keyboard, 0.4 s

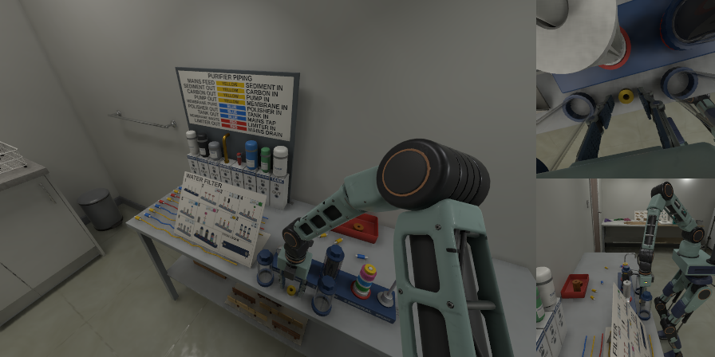R 83 711 382, 0 100 0, 90 0 -44, 54. Base. Camera 740, 0 55 84, 100 0 0

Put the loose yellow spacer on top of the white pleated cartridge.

> f5
